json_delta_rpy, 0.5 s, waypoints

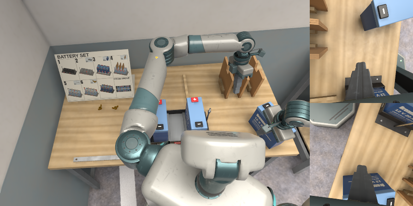R 443 -143 216, 15 14 -98, 73 66 21, 0. L 617 12 218, -18 -18 -97, -72 -65 26, 0. Base. Camera -93 35 1072, 46 30 -84, 47 -88 -6

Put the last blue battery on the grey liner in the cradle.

{"right": {"position": {"x": 57.6, "y": -133.5, "z": -14.2}, "rotation": {"roll": 0.8, "pitch": -0.4, "yaw": 6.6}}, "left": {"position": {"x": 37.3, "y": -114.2, "z": -14.5}, "rotation": {"roll": 1.6, "pitch": -0.6, "yaw": 7.1}}}
